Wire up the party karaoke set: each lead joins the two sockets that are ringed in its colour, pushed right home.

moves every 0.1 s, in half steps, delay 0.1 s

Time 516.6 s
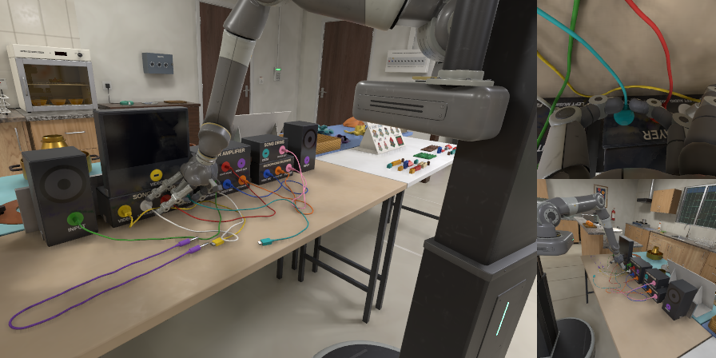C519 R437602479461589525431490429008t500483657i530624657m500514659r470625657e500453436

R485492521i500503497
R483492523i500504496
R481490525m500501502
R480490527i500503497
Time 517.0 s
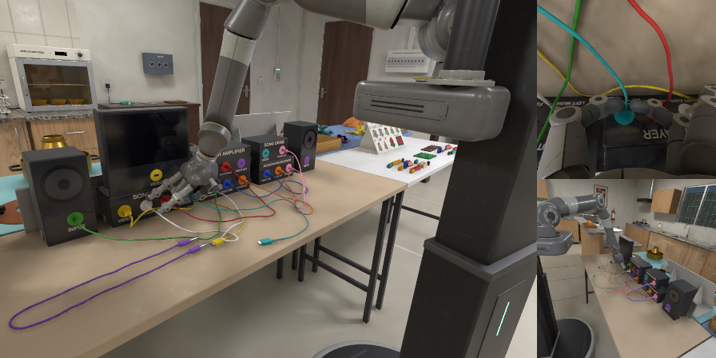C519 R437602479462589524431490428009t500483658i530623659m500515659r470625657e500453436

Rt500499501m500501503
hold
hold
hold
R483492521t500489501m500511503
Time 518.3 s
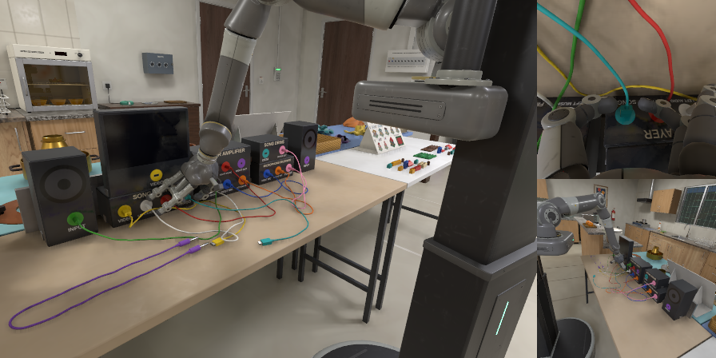C519 R437602479462589524431490428032t500474658i530622659m500529662r470625657e500452437

Ri500505496
R502500500i500505495m500499500
R502500500i500502498
Ri500501499
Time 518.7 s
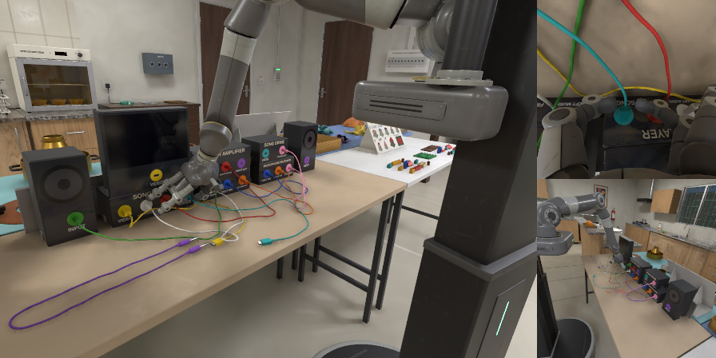C519 R438602478461589524432490428027t500474658i530625657m500524660r470625657e500451436

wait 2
Rt500498500m500502500
hold
R506494498
R512482491
R527466480500492498500i500499500
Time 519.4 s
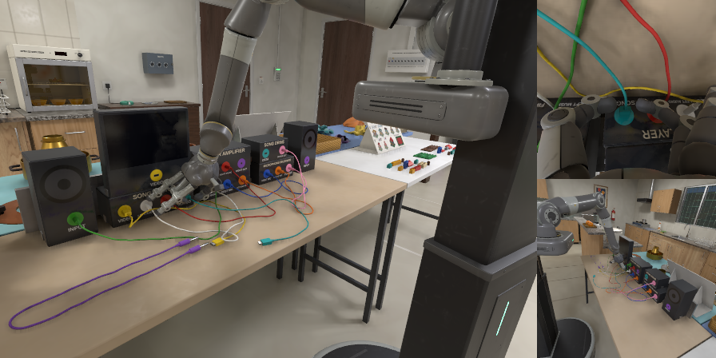C519 R438601478462589524432490428029t500472658i530625656m500525660r470625657e500451436

R546454467500480496500
R560452458498470494500
R565456454498464494500i500501500
R567462452498462494500i500500501
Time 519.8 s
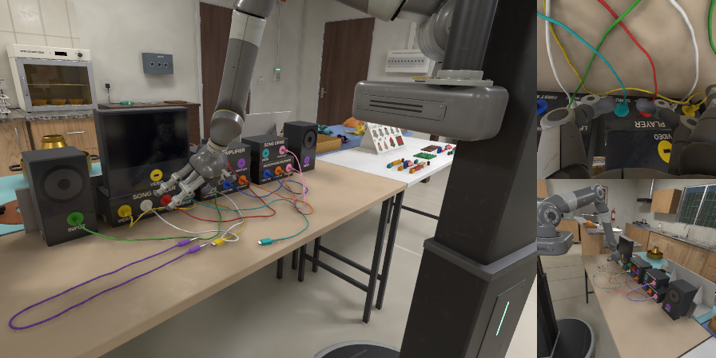C519 R447592471461590518442491419030t500472658i530624657m500525660r470625657e505439437

R571468450498464492500i500500501
R573472448500464492500
R573478448500462492500
R573482448500462492500
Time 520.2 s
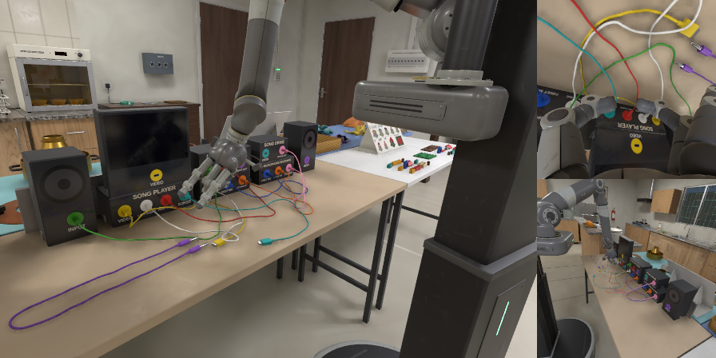C519 R463585460462592507466493406030t500472658i530625657m500525660r470625657e512426440

R575488450500462492500
R575494450500462492500
R575500450502464492500
R575506450502464494500i500502498e499494484
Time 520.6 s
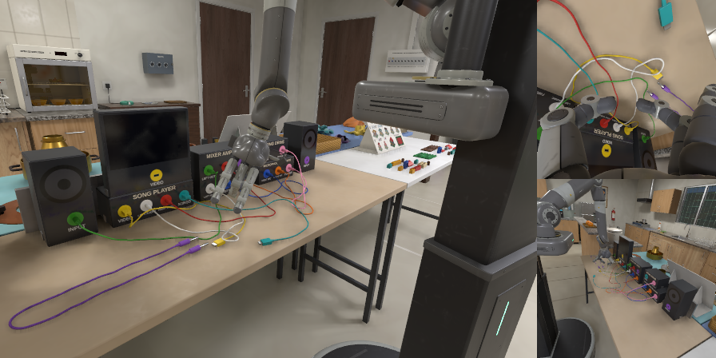C519 R480582448466594497495495400030t500472658i530623658m500525660r470625657e516420439

R575514450502464494500
R573526454502464494500
R568540456504462494500
R552550467504468494500
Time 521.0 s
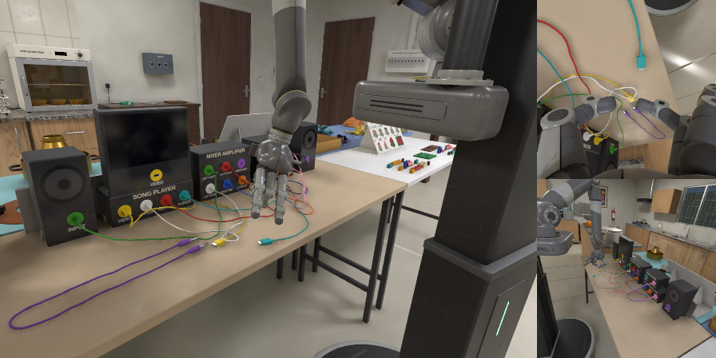C519 R495584438471595491519496402030t500472658i530623659m500525660r470625657e514421433

R533554482502476496500
R518546491502486498500
R508530498
R502514500
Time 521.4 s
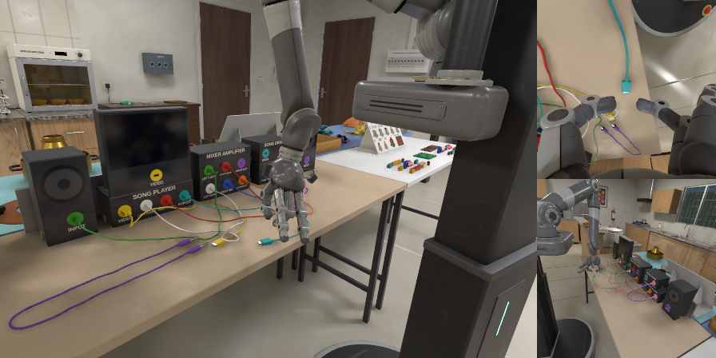C519 R505596432477597487541497409030t500472658i530623659m500525660r470625657e506433428

R500504500500500500500
hold
R500500500
hold
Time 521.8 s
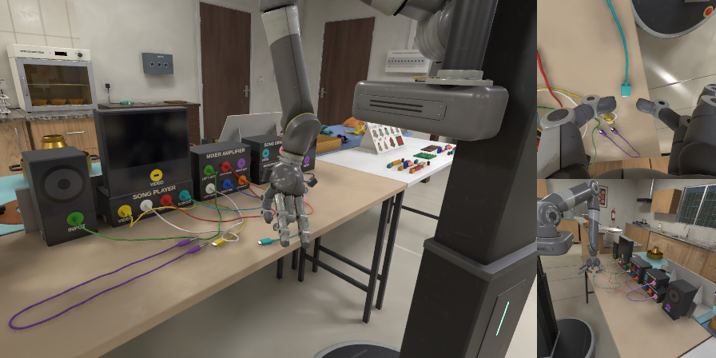C519 R505598432477597487541498409030t500472658i530623659m500525660r470625657e505435427

hold
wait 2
R500512500500496500500t500501500m500499500
R500526500500494500500
R498540500500494500500
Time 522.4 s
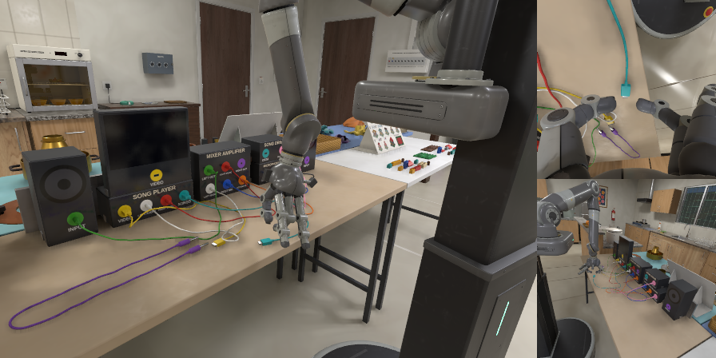C519 R505599432477597487542498409030t500472658i530623659m500525660r470625657e504436428

R500548498498494500500
R500542498
R500530500500500500500
R502520500
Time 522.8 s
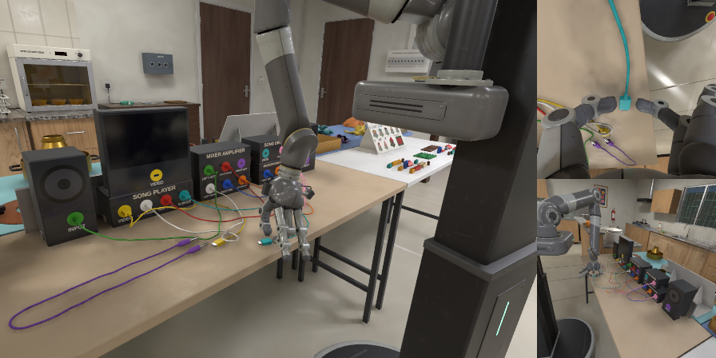C519 R505609432478596485546497411028t500473658i530623659m500525660r470625657e500446429

R500512500
R502510500t500503501i500502498m500496500
R502510498
Rm500496501
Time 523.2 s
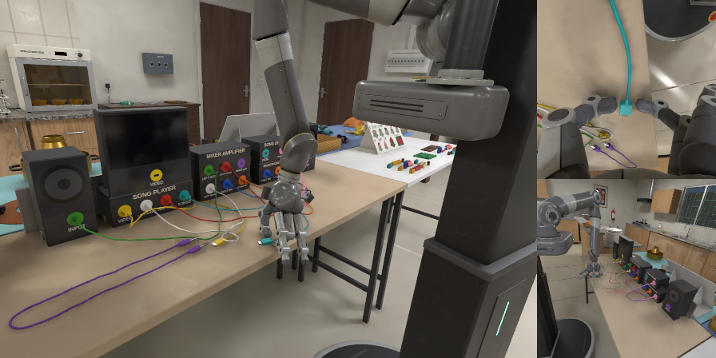C519 R505611432478596486545498411027t500474656i530623659m500524659r470625657e500448428

Rt500502502m500496501
Rt500502502m500496501
Rt500502502m500496501
Rt500503501m500496501
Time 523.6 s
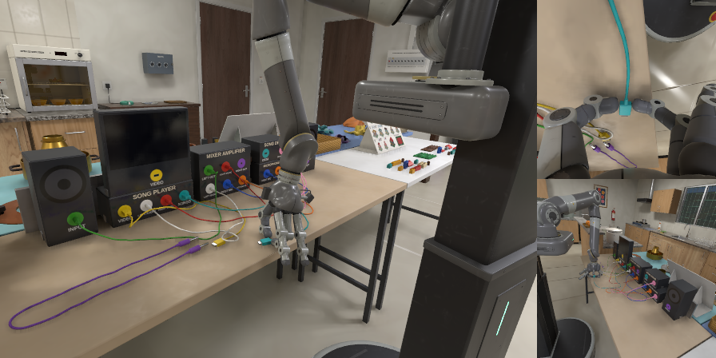C519 R505611432478597487545498411019t500476656i530622659m500518659r470625657e499448427

Rt500498502m500501501
Rt500506498i500501499m500489495r500497503
Rt500514493i500497502m500477486r500493506
Rt500520490i500494505m500470479r500493506
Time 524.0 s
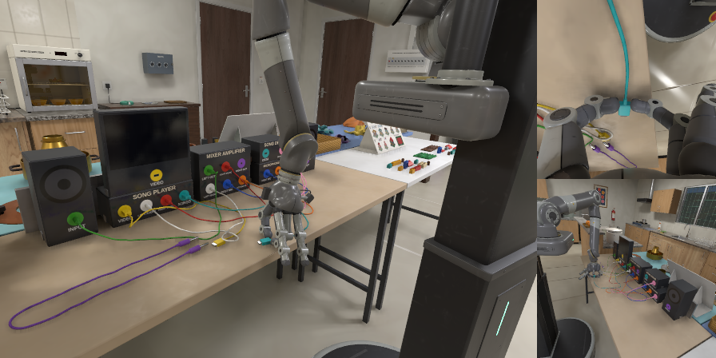C519 R505611432478597486545498411014t500478655i530621660m500515658r470624658e499448427

Ri500493506r500492506
Rt500521490i500494504m500469479r500492506
Ri500495503r500492506
Ri500495503m500468478r500492505
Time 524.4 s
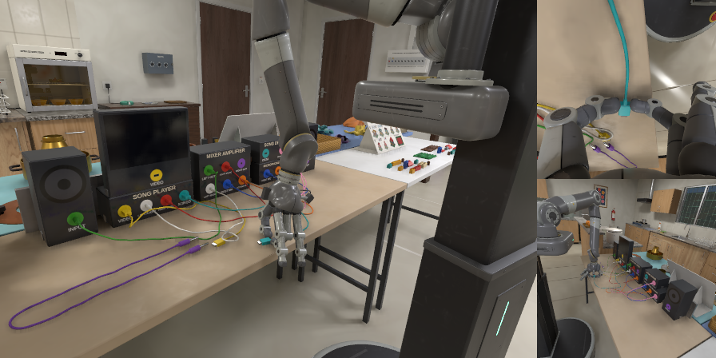C519 R505611432478597486545498411013t500479656i530611668m500515659r470614666e499448427

R502506498i500493504r500492505
R502498498i500492504r500492505
R502490498i500493504r500492505
R502476498t500519489i500493503m500470478
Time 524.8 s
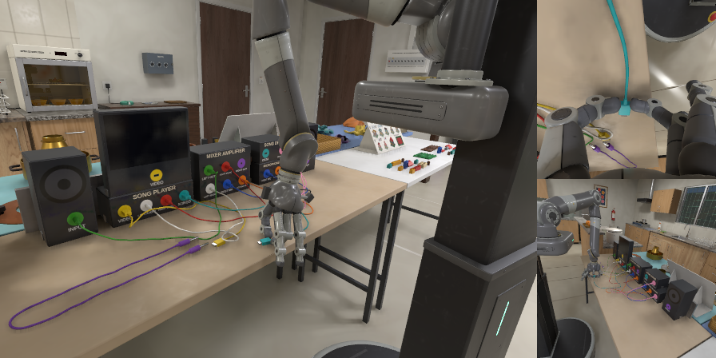C519 R505610432478597486545497411013t500479657i530603673m500515660r470604672e500448428

R500464500t500516491i500492504m500474482r500494503
R500456500t500512493i500491504m500478486r500494503
R500452500t500509495i500492503m500483490
R502462500t500508496i500496501m500484491r500498501
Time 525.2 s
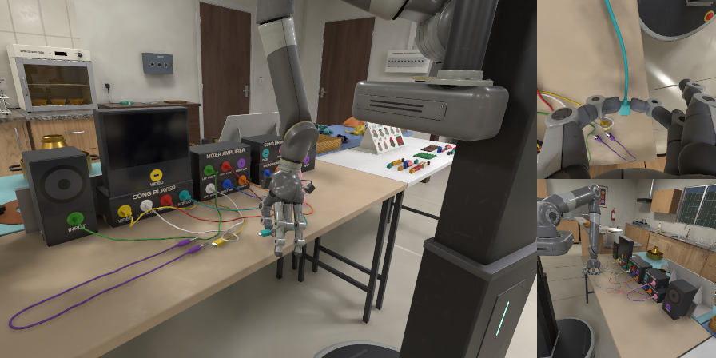C519 R505602432478597486545497411013t500479657i530593677m500515660r470597676e502440428

R500476502i500500499r500500499
Ri500503499r500501499
R500498500r500500499
Rr500499500
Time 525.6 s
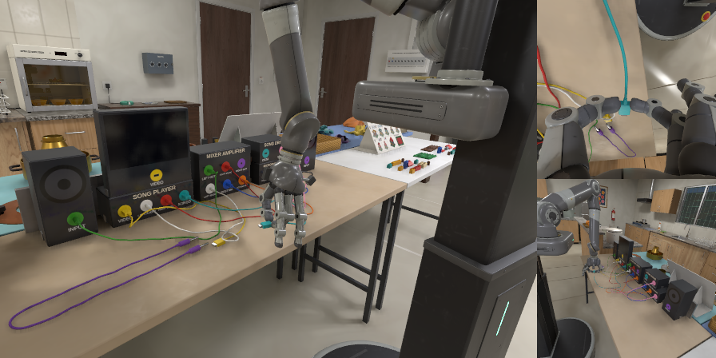C519 R505597432478597486545497411013t500479657i530593677m500515660r470596676e505434429

Ri500501500
R500496500
R500484502
R503468510500502500500
R508446530500512500500
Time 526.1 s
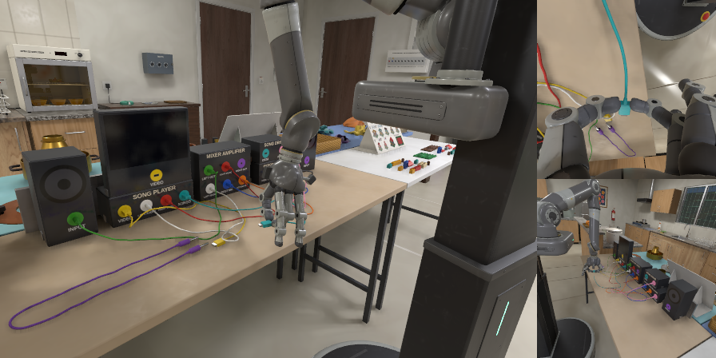C519 R505597432478597486545497411013t500479657i530594677m500515660r470594676e506432429

R513428549500522500500
R516428567500528500500t500510495m500483489
R519438579500532500500t500512494m500479487
R519448589500534500500t500514492m500476484
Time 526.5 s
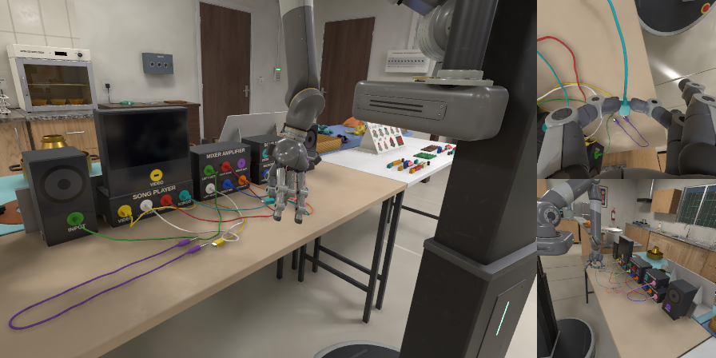C519 R507582442476596489532497405013t500479657i530594677m500515660r470594676e517417436

R522456595500534500500t500516490m500473481
R522464599502534500500t500516491m500474482
R520472601502534500500t500513493i500496501m500478486r500496502e553478545
R518480601500534500500t500509495m500483490r500495502e547488547
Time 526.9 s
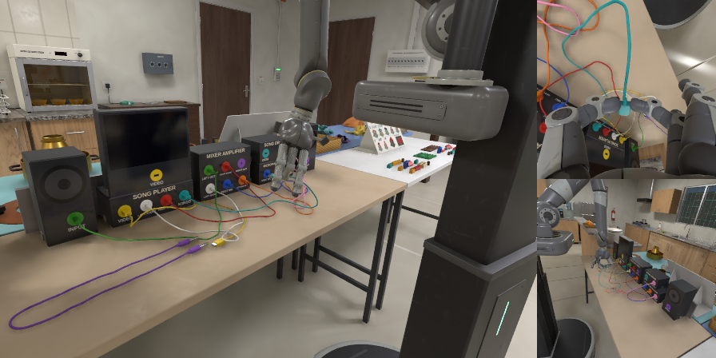C519 R512572463474596496506498400013t500479657i530594677m500515660r470594676e532407449

R516486603500534500500i500498500m500484491r500498501e545494549
R516490605502534500500i500502499r500501500e539500548
R514496605502532500500
R512502605502532500500i500503499r500502499
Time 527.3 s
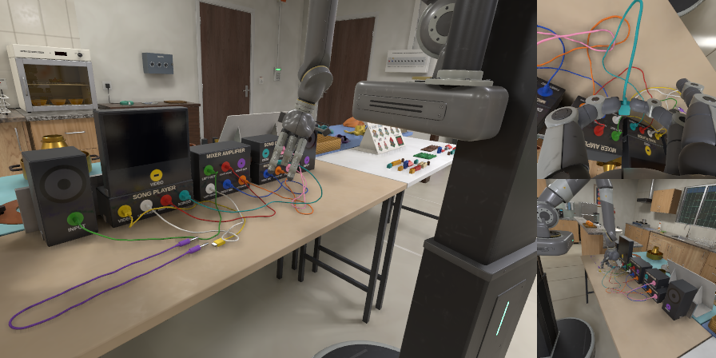C519 R515568483474596503483498402013t500479657i530591677m500515660r470591678e542406460

R510508606502534500500
R508514606502534500500t500510495m500483490
R504518604502534500500
R496524602502534500500t500512494i500501500m500480487
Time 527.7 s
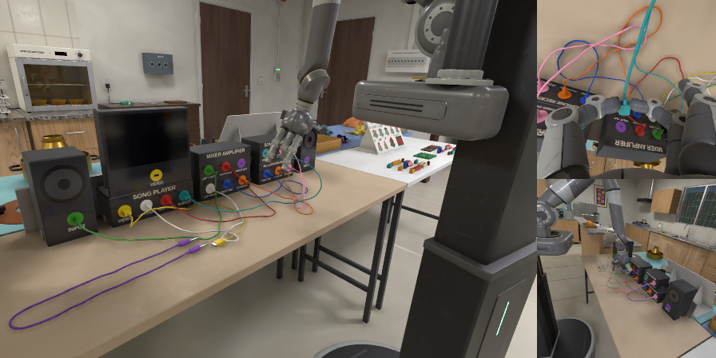C519 R518570510476596511456499410013t500479657i530594676m500515660r470594677e547411471

R488528597502532502500t500514492m500476484r500501500
R483526579502524500500t500516490m500473481
R481522559502516500500t500518489m500471479
R480512537t500520487m500468475
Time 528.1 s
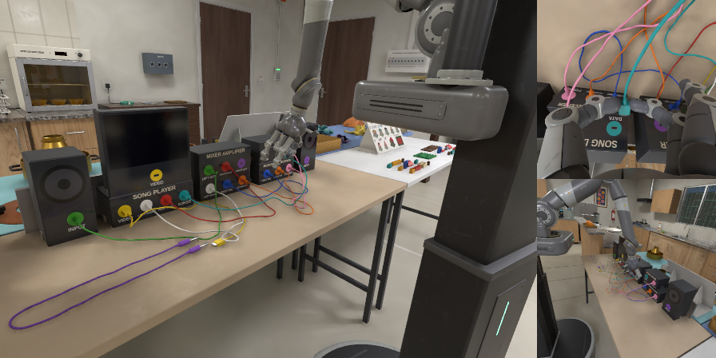C519 R517575529478596516437499422013t500479657i530595676m500515660r470594677e540421476

R481504523502502500500m500468476
R483500515t500521488i500499500m500468477r500499500
R487500511t500518490i500496502m500472481r500497501
R492500506t500515492i500493503m500476485r500494502
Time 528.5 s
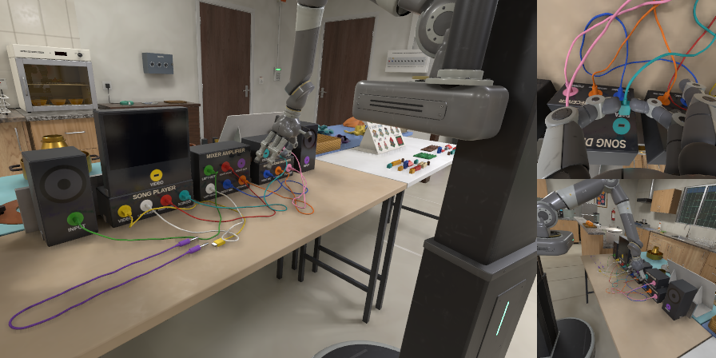C519 R513578538480596518434500425012t500479657i530594676m500515660r470594677e535426476

R496500506t500511495m500481489
Rt500510495i500499500m500482490r500499500
Ri500503498r500502499
hold
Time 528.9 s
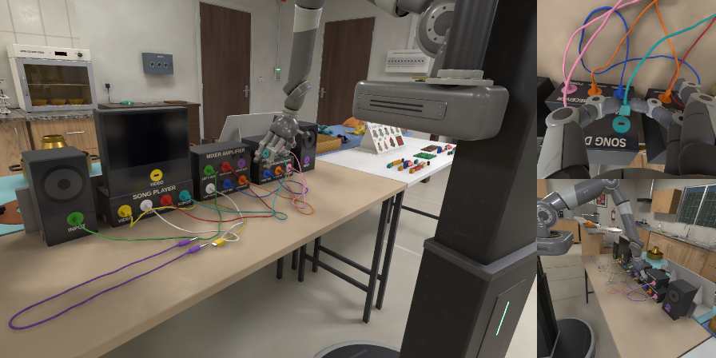C519 R511578539480596518434500425012t500479658i530588679m500515660r470589678e534427476

Ri500504498r500503499
hold
hold
R498498502
R494498506
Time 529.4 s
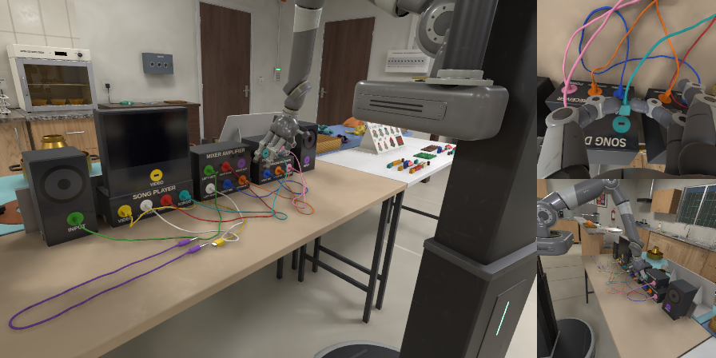C519 R511578539480596518434500425012t500479658i530593676m500515660r470593677e534427476

R491500513
R489500515
R487500517500500502500
R487500515
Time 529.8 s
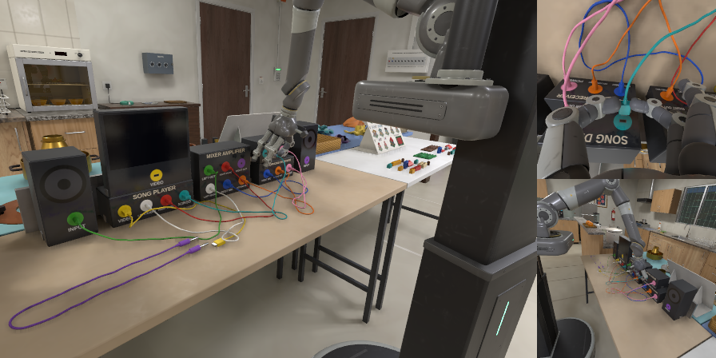C519 R510578541480596518434500425012t500479658i530593676m500515660r470593677e532428475

R489500513i500501500r500501499
R491498511
R494498506
R496500504
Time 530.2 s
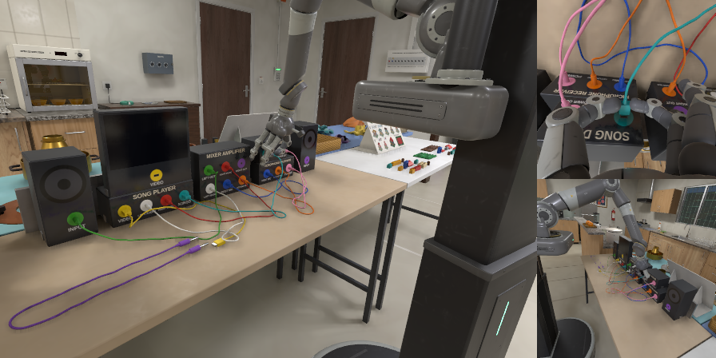C519 R507578544479596518434499425012t500479658i530594676m500515660r470593676e531430475

R498500504
R498500502
R498502502502500502500
R496502502504500504500
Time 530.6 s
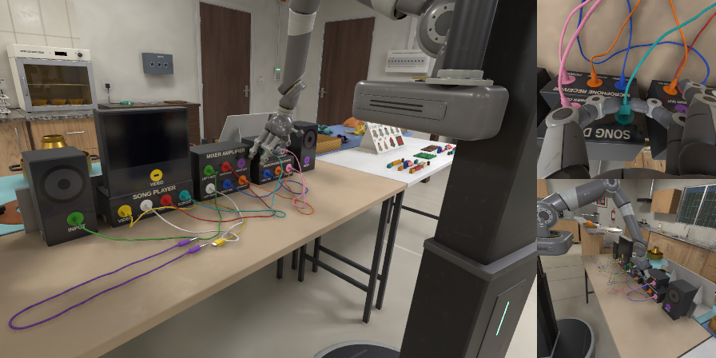C519 R506578545479596518434499425012t500479658i530594676m500515660r470594676e531431475

R496498504500500500500
R496496504494500494500t500513493m500479487r500501500
R494498502498500498500t500515492m500476484
R496502502504500504500t500517490m500473481
